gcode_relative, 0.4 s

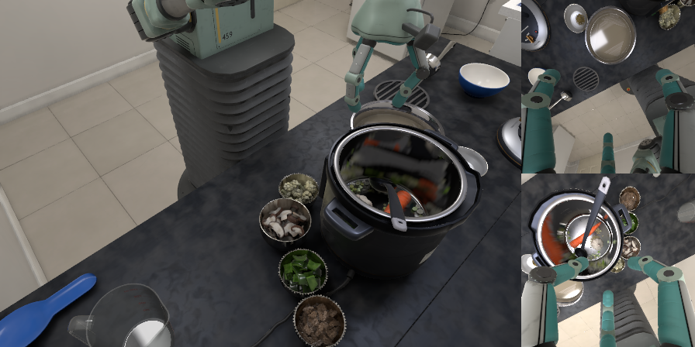R 633 -148 383, 11 -13 -99, -85 -52 -3, 66, tips 0 -41 147, 36 20 147, -35 20 147. L 494 201 470, 0 0 -100, 0 -100 0, 142, tips 0 82 147, 71 -41 147, -71 -41 147. Camera 858 -571 708, -50 43 -75, 66 75 -2

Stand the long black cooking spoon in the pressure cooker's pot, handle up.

M2
